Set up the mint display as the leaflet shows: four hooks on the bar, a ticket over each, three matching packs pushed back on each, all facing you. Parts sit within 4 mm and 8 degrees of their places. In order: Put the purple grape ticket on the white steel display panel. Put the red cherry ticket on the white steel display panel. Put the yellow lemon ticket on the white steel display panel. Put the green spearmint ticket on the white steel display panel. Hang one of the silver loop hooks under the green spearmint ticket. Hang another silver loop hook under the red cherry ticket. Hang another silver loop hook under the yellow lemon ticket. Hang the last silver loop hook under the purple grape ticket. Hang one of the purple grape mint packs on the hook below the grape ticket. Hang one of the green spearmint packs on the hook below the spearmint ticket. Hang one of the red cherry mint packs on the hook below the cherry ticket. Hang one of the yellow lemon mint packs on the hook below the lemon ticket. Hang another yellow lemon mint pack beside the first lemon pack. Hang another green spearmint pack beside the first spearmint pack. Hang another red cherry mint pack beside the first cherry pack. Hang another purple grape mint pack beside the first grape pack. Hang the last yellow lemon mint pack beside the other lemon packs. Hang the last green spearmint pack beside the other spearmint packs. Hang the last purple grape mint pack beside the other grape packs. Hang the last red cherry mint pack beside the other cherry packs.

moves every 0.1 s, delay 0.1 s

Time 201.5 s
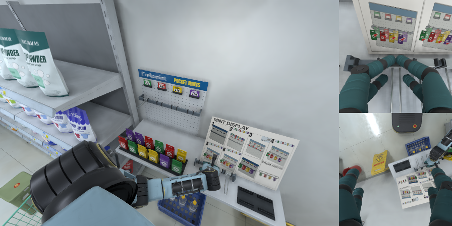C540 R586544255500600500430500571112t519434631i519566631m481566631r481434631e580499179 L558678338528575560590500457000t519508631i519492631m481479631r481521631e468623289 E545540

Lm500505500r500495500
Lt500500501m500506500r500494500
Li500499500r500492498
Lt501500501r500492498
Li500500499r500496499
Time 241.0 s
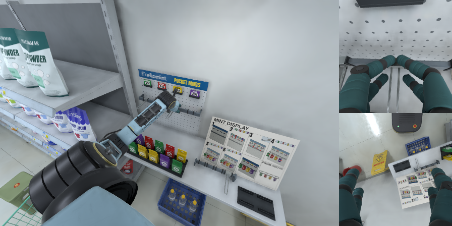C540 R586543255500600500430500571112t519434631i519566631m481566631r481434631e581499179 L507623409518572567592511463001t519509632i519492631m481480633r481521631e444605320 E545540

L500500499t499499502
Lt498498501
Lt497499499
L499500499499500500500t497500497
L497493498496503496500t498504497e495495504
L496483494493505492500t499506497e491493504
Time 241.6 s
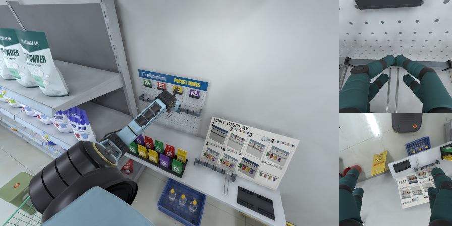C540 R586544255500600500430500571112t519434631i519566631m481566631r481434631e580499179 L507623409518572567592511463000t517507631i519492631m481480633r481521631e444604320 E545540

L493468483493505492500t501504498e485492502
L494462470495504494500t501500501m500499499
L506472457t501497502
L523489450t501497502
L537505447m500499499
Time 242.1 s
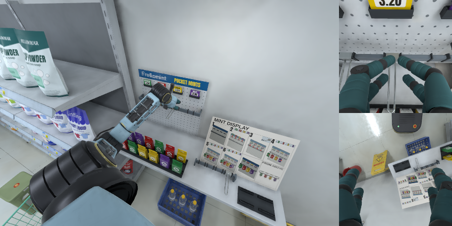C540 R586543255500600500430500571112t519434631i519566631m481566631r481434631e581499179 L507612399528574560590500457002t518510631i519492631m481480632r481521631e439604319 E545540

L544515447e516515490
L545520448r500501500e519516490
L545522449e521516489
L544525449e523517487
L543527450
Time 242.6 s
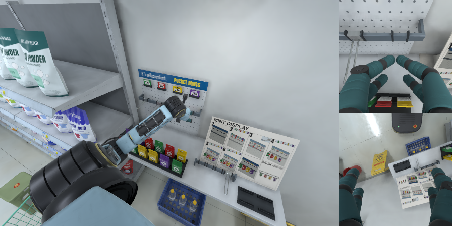C540 R586543255500600500430500571112t519434631i519566631m481566631r481434631e580499179 L524619377528575560591501458000t519508631i519492631m481479631r481521631e447610314 E545540

L543529450
L542531451
L542533452e527514481
L541535453e526512480
L540536454e526511480
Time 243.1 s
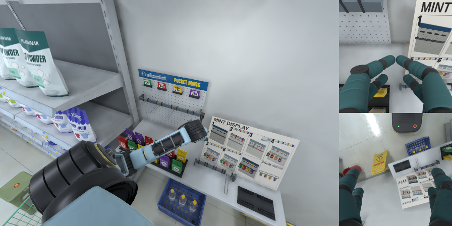C540 R586543255500600500430500571112t519434631i519566631m481566631r481434631e580499179 L542632357528575560591500458000t519508631i519492631m481479631r481521631e458617306 E545540

L539538455e527510478
L538539455e528509477
L538540456e528507476
L537542457e529505476
L536543458e530503477
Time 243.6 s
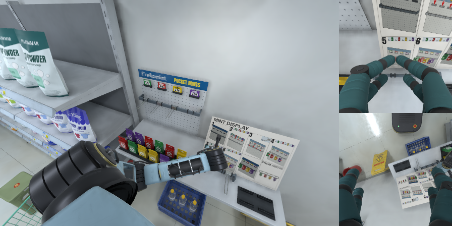C540 R586543255500600500430500571112t519434631i519566631m481566631r481434631e580499179 L559649339528575560591501458000t519508631i519492631m481479631r481521631e470621296 E545540

L536544458e531501477
L534544459
L531540463e531498471
L525533470e528497473
L515522480
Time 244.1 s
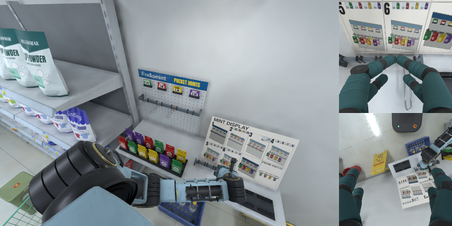C540 R586543255500600500430500571112t519434631i519566631m481566631r481434631e580499179 L574667322528575561591501458000t519508631i519492631m481479631r481521631e483620285 E545540

L507511489
hold
hold
hold
hold
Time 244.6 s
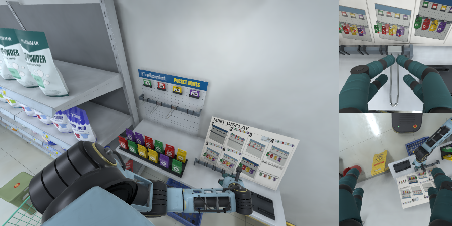C540 R586543255500600500430500571112t519434631i519566631m481566631r481434631e580499179 L577671318528575560590500457000t519508631i519492631m481479631r481521631e485620283 E545540

hold
hold
L498500502
hold
hold
hold
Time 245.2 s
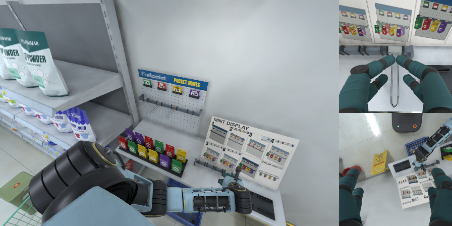C540 R586543255500600500430500571112t519434631i519566631m481566631r481434631e580499179 L577671319528575560590500457000t519508631i519492631m481479631r481521631e485620283 E545540

hold
L502503508
L505507515
L508511520
L508513520
L506513515
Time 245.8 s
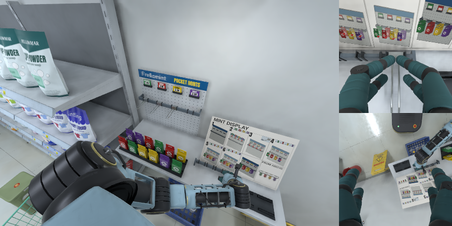C540 R586543255500600500430500571112t519434631i519566631m481566631r481434631e580499179 L579674325528575560590500457000t519508631i519492631m481479631r481521631e489618285 E545540

L503512510
L501508505
hold
L499501500
hold
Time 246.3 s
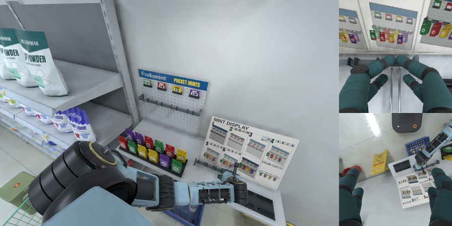C540 R586543255500600500430500571112t519434631i519566631m481566631r481434631e580499179 L580678327528575560590500457000t519508631i519492631m481479631r481521631e491617286 E545540

hold
Lm500506500r500495501
hold
Lt500499500m500506500r500494500
Lm500505499r500494499
hold
Li500500501m500507499r500493499
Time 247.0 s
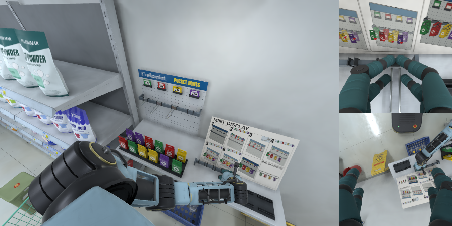C540 R586543255500600500430500571112t519434631i519566631m481566631r481434631e580499179 L580678327528575560590500457000t519508631i519492631m481484631r481516632e491617286 E545540

Lr500492499
Lt499501501i500501501m500506500
Lt500501500i500500499m500504499r500496499
Lm500506498r500494498
hold
Lm500507497r500493497
Lm500508497r500492497
Lm500509497r500491497
L499499500
L499498500
L499496500
L499493500i500500501m500504498r500495498
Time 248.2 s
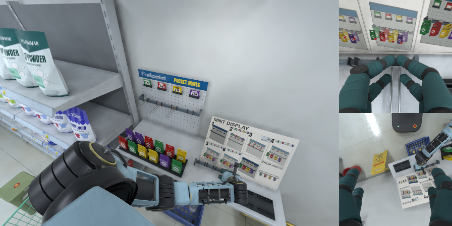C540 R586543255500600500430500571112t519434631i519566631m481566631r481434631e580499179 L580678327528575560590500457000t519508631i519492630m481485632r481515632e491617286 E545540

L499492500m500506497r500493497
L499491500m500508497r500492497
L498491500m500510496r500490496
L498490500r500489496
L498490500
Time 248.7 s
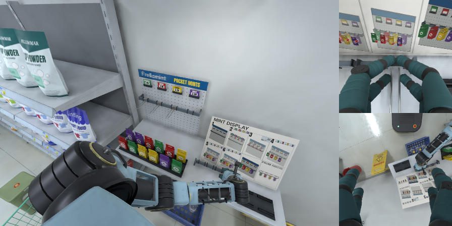C540 R586543255500600500430500571112t519434631i519566631m481566631r481434631e580499179 L580674327528575560590500457000t519508631i519492631m481485632r481515632e490617286 E545540

L499489499
L499489499
L499488499
L499486500
L499481500
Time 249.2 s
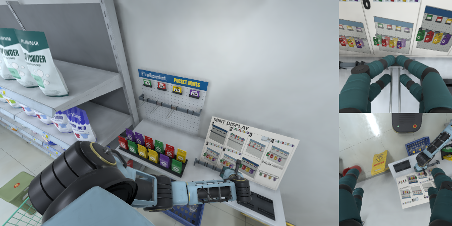C540 R586543255500600500430500571112t519434631i519566631m481566631r481434631e580499179 L580670327528575560590500457000t519508631i519492631m481485631r481515632e489618286 E545540

L499476500e499499504
L499473500e499499505
L499476500
L499485500
hold
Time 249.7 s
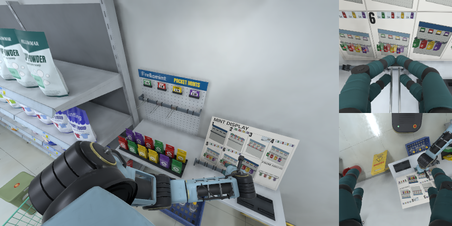C540 R586544255500600500430500571112t519434631i519566631m481566631r481434631e580499179 L580661327528575560590500457000t519508631i519492631m481485631r481515632e488618287 E545540

hold
hold
hold
L487488506
L476476513
L465465520
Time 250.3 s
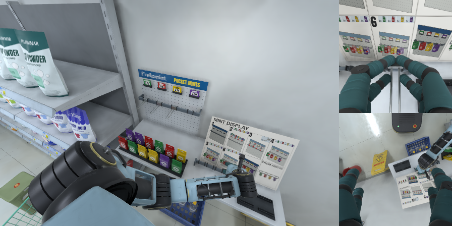C540 R586544255500600500430500571112t519434631i519566631m481566631r481434631e580499179 L578658328528575560590500457000t519508631i519492631m481485631r481515632e485619288 E545540

L459460524
L456458527e470504517
L456458530499500501500e472501520
L458459534e475498521
L460461537e478496521
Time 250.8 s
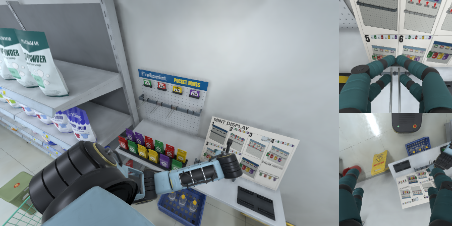C540 R586543255500600500430500571112t519434631i519566631m481566631r481434631e580499179 L562642339529575559590499457000t519508631i519492631m481485631r481515632e472621295 E545540

L461463540e481495522
L462464543e483493523
L463465546500499501500e485491524
L465467548e488489525
L467469550e490488525
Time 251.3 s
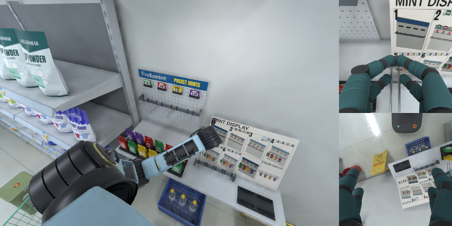C540 R586544255500600500430500571112t519434631i519566631m481566631r481434631e580499179 L547627356528576559590500457000t519508631i519492631m481485631r481515632e465618304 E545540

L469471552e492486525
L471473554e494485526
L472474555e496483526
L474477556500500500500e498482526
L477480556e500480525
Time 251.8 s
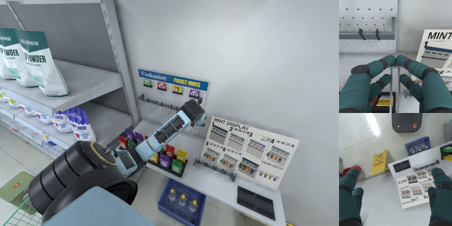C540 R586543255500600500430500571112t519434631i519566631m481566631r481434631e580499179 L535616379528576558590500457000t519508631i519492631m481485631r481515632e462611315 E545540

L486489551500500500500
L495499542
L500503526
hold
hold
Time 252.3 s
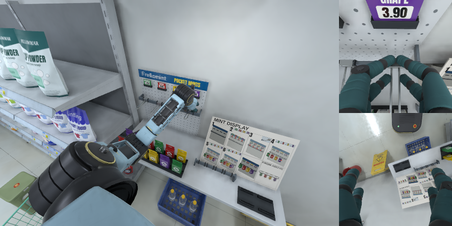C540 R586544255500600500430500571112t519434631i519566631m481566631r481434631e580499179 L531613397528577558590500457000t519508631i519492631m481485631r481515632e464606321 E545540

hold
hold
hold
L500500499
hold
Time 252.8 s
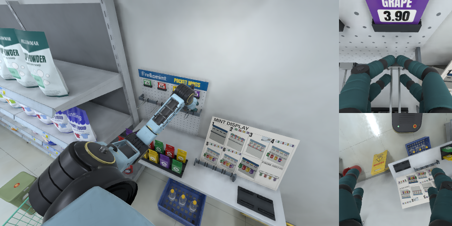C540 R586543255500600500430500571112t519434631i519566631m481566631r481434631e580499179 L531613398528576558590500457000t519508631i519492631m481485631r481515632e464606321 E545540

L501500498
hold
hold
hold
hold
L500503499
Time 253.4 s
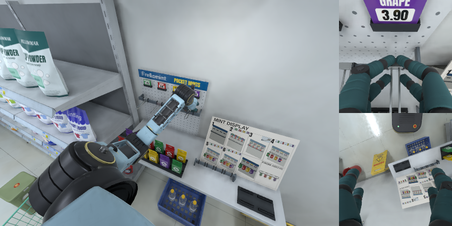C540 R586543255500600500430500571112t519434631i519566631m481566631r481434631e580499179 L531614397528576558590500457000t519508631i519492631m481485631r481515632e464606321 E545540

L500508499
L499512498
L499513498
L499514498
L499514499
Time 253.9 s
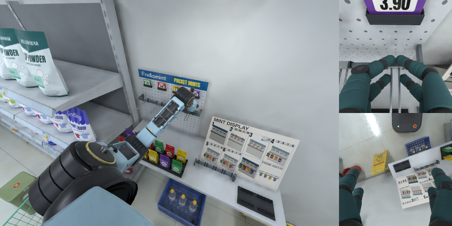C540 R586543255500600500430500571112t519434631i519566631m481566631r481434631e580499179 L531618397528576558590500457000t519508631i519492631m481485631r481515632e463608319 E545540

L500513499
L500512499
L500508499
hold
hold
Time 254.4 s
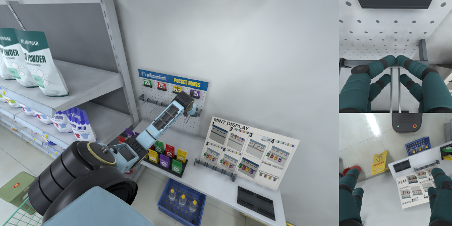C540 R586543255500600500430500571112t519434631i519566631m481566631r481434631e580499179 L531623397528576558590500457000t519508631i519492631m481485631r481515632e463609318 E545540

Lm500504499r500497499
Lm500506499r500495498
Li500499499m500508499r500493498
Lm500497499r500505499
Lm500496499
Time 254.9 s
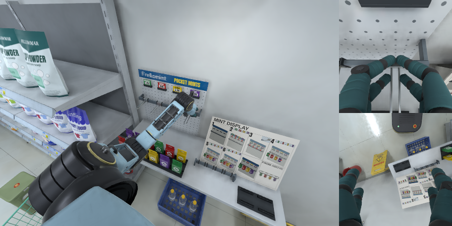C540 R586543255500600500430500571112t519434631i519566631m481566631r481434631e580499179 L531623397528576558590500457000t519508631i519492631m481484632r481516632e463609318 E545540

Lm500496499
Lt500499500m500495499r500505500
Lt499499500i500500501m500498500r500502501
hold
Lm500501501
Li500501500
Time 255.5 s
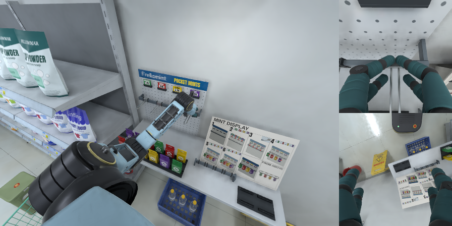C540 R586544255500600500430500571112t519434631i519566631m481566631r481434631e580499179 L531623397528576558590500457000t518507631i519491631m481480632r481521632e463609318 E545540

Lt500501501
Lt501502501
L499500499
Lt501503500
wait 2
L498487494501500499500t499508500i500490500m500502499r500497499
L495475488502500499500t499519499i500474499m500490499r500508499
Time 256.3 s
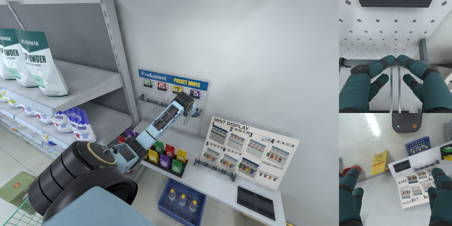C540 R586544255500600500430500571112t519434631i519566631m481566631r481434631e580499179 L531622397528576558590500457005t519512631i519491631m481481632r481521632e463609318 E545540

L488465476t499524500i500468499m500481499r500518499
L480466465500500500500t500521500i500477500e484503497
L472482454496500502500e476507490
L467501448493500503500
L464517447491500504500
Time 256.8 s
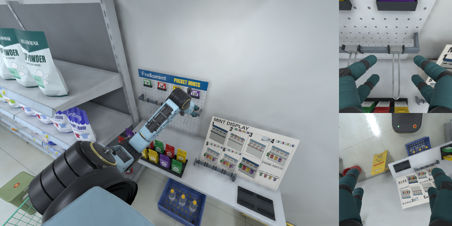C540 R586543255500600500430500571112t519434631i519566631m481566631r481434631e580499179 L523613383528577557590500457060t518538631i519462631m481463631r481538631e455612314 E545540

L463526447491500505500
L464531448490500505500
L464534450490500505500e465510463
L464538452490500505500e465507461
L465541453490500505500e465503459
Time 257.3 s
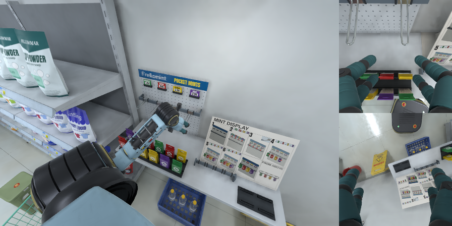C540 R586543255500600500430500571112t519434631i519566631m481566631r481434631e580499179 L508625362523585547590500457061t519538631i519461631m481462631r481538631e440617299 E545540

L466544455489499505500
L467546457489499505500
L468549461490500505500
L470551464490500505500
L473547469491500505500e479491468
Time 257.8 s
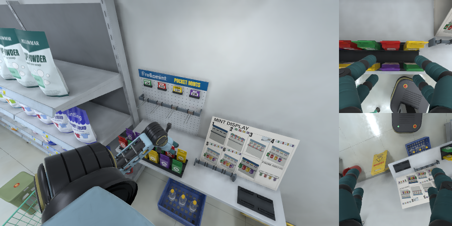C540 R586543255500600500430500571112t519434631i519566631m481566631r481434631e581499180 L494645345517592535590500457061t519538631i519461631m481462631r481538631e427616280 E545540

L478539474492500504500e483491476
L485525483
L493513491
hold
hold
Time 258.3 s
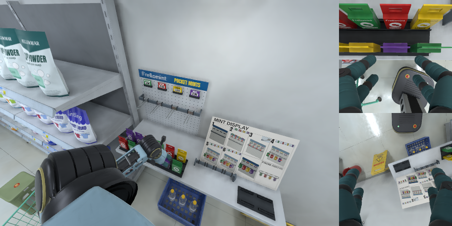C540 R586544255500600500430500571112t519434631i519566631m481566631r481434631e581499180 L489656338514595528590500457061t519538631i519461631m481462631r481538631e423614274 E545540

hold
L499499499
L500504500
L501513502500499500500
L502522504
L503528506
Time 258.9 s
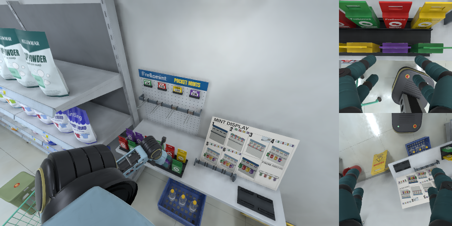C540 R586544255500600500430500571112t519434631i519566631m481566631r481434631e581499180 L489660339513595528591500458061t519538631i519461631m481462631r481538631e424614274 E545540

L504529508
L504529508
L503523506
L501514503
hold
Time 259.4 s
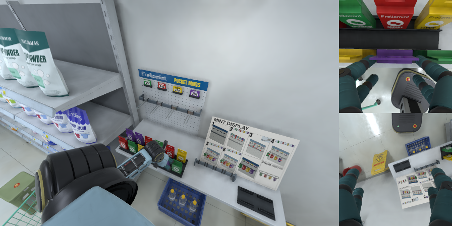C540 R586544255500600500430500571112t519434631i519566631m481566631r481434631e581499179 L490671342513595528591500458061t519538631i519461631m481462631r481538631e427616275 E545540

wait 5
L499499499
hold
hold
Lt500495500i500505500m500505500r500495500
hold
Lt500495500m500505500r500495500
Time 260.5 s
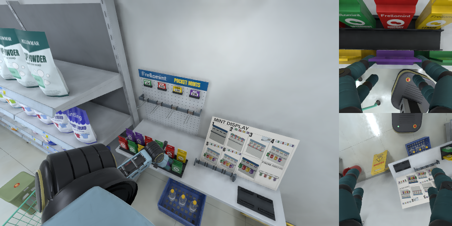C540 R586544255500600500430500571112t519434631i519566631m481566631r481434631e581499180 L490671342513595528591500458057t519536631i519463631m481464631r481537631e427616274 E545540

Lt500499500i500502500m500501500r500498500
Lt500493499i500511499m500510499r500490499
Lt500487497i500521496m500519496r500481496
L499494499t500485496i500524494m500522495r500478495e497498504
L499483499t500489498i500518496m500511498r500489498
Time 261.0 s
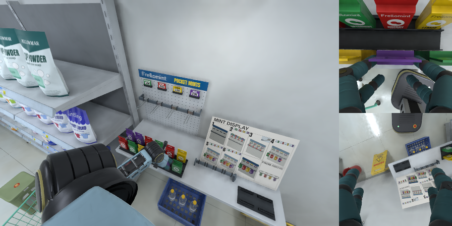C540 R586544255500600500430500571112t519434631i519566631m481566631r481434631e581499180 L490671342513595528591500458050t519532631i519466631m481481628r481519628e427616275 E545540

L500468499i500517497m500502500r500498500
L500454500t500492499i500513498m500494502r500506502
L500442500t500493499i500510498m500491502r500509502
L500435499t500495500i500508499m500491502r500509502e501500518
L503434503t500496500i500507499m500492502r500508502e507501528
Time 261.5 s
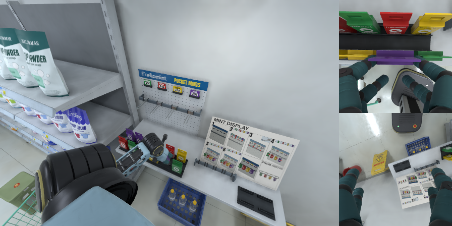C540 R586544255500600500430500571112t519434631i519566631m481566631r481434631e581499180 L490652342513595528591500458051t519533631i519465631m481478629r481522629e426615278 E545540

L509437510i500506499m500494501r500506501
L519450522t500496500
L530469535t500497500i500505500m500497501r500503501
L540485544i500505500
L547493548m500498501r500502501
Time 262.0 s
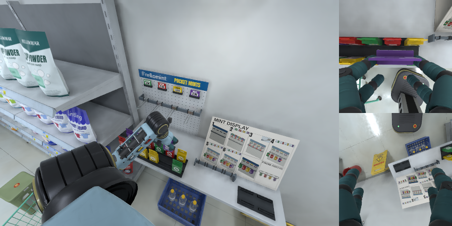C540 R586544255500600500430500571112t519434631i519566631m481566631r481434631e581499180 L499634352513595528591500458052t519533631i519465631m481471631r481529631e438617297 E545540

L548496543i500505500r500502500
L545497534m500499500e540491535
L534497522501501499500
L520497512m500500499r500499499
L508498504t500496499i500507499m500502499r500498499
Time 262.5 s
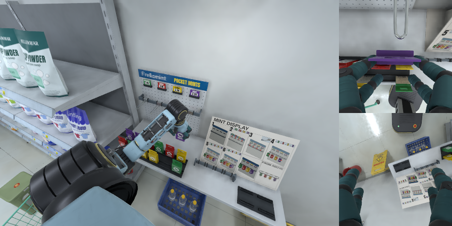C540 R586544255500600500430500571112t519434631i519566631m481566631r481434631e580499179 L515633365512595527590500457052t519533631i519465632m481470631r481530631e452614310 E545540

Lr500497500
Lt500495500i500508499m500502500
hold
L500500500t500496500i500507499
L503500504i500506499m500499500r500501500
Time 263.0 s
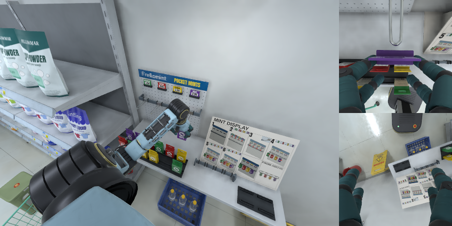C540 R586543255500600500430500571112t519434631i519566631m481566631r481434631e580499179 L516633366513595528590500457052t519533632i519465631m481472631r481528631e453614310 E545540

L505499510t500497499r500502500
L508500517i500505499m500498500
L511501523r500502500
L515501530t500497500
L518499536t500496500i500506500m500501500r500499500
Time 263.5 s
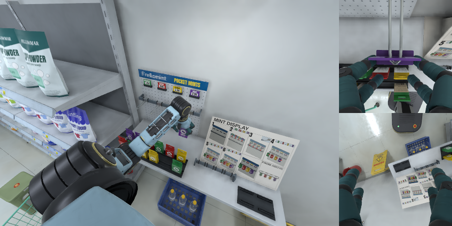C540 R586543255500600500430500571112t519434631i519566631m481566631r481434631e580499179 L520634374513595527590500457052t519533631i519465631m481471631r481529631e458612315 E545540

L519497541t500495500i500508500m500502500r500498500
L519497541i500508499r500497499
L515497532r500498500
L509498521t500496499i500507499m500499500r500501500
L504500509t500497499i500506499
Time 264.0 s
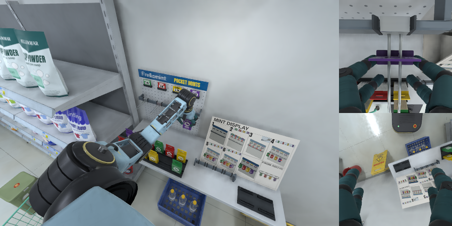C540 R586544255500600500430500571112t519434631i519566631m481566631r481434631e580499179 L527633388513595527590500457052t519533631i519465631m481472631r481527631e468604322 E545540

L501502503i500505499r500502500
Lt500497500m500498500r500502500
L500501499501500500500m500499500r500501500
Lt500496500i500507500m500501500r500499500
Lt500494500i500508500m500503500r500497500
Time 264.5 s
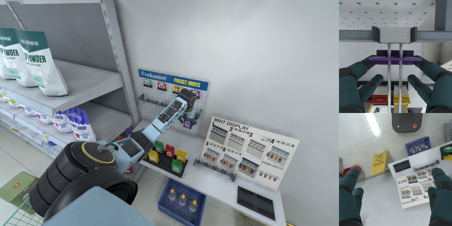C540 R586543255500600500430500571112t519434631i519566631m481566631r481434631e580499179 L528634390513595528590500457052t519533631i519465631m481471631r481529631e469604322 E545540

hold
L499499499t500495499i500508499
Lt500498500i500504500m500499500r500501500
Lt500501500i500501500
Lt500503500i500498500m500496500r500504500
Lt500504500i500496500m500494500r500506500
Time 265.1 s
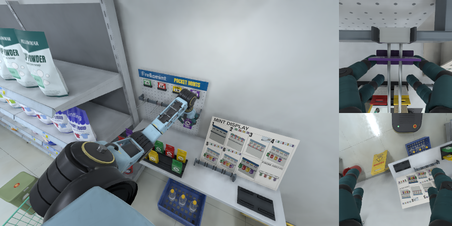C540 R586543255500600500430500571112t519434631i519566631m481566631r481434631e580499179 L528634390513595528590500457053t519534632i519464632m481472631r481528631e469604322 E545540

Lt500506499i500493499m500490500r500510500
Lt500504499i500495499
Li500500499m500494500
Li500502500
Lt500499500m500498500
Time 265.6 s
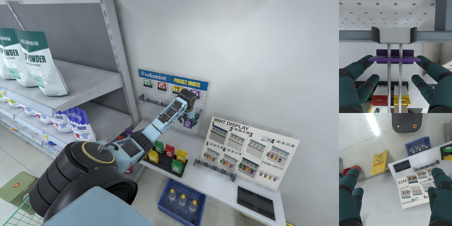C540 R586543255500600500430500571112t519434631i519566631m481566631r481434631e580499179 L528634390513595528590500457063t519539631i519460631m481462631r481538631e469604322 E545540

hold
L497498493
L492497484
L486497470
L479498456e471518481
L475500446e465521475
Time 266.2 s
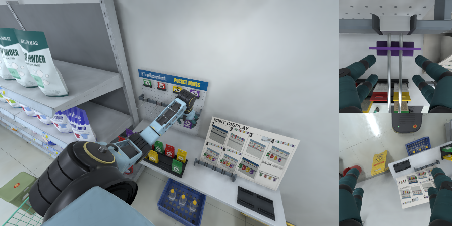C540 R586544255500600500430500571112t519434631i519566631m481566631r481434631e580499179 L525633384514595528590500457061t519539631i519461631m481461631r481538631e463609318 E545540

L472502439e462521471
L473509437
L476518437
L479526439
L481532441
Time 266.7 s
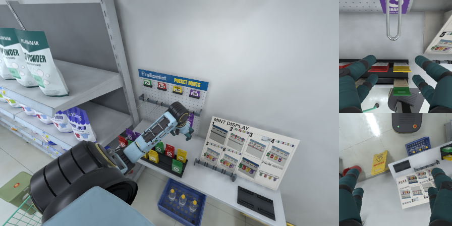C540 R586543255500600500430500571112t519434631i519566631m481566631r481434631e580499179 L515637360514595529590500457061t519539631i519461631m481461631r481538631e447617303 E545540

L483535441
L483537441e465502456
L485535445
L486530452
L490522465
